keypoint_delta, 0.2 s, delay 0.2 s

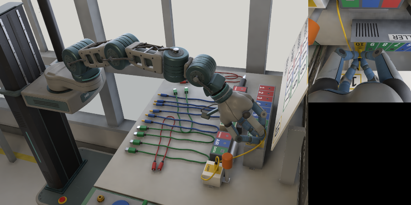R 229 655 685, 59 77 -25, 77 -45 46, 5, tips 0 -16 156, 16 0 157, 0 8 155, -8 0 156. Base. Camera 1634, -7 59 81, 99 12 0

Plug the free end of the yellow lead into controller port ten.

R502512499504497503496502498t500525484i461500471m500466472r536500471 B500500500
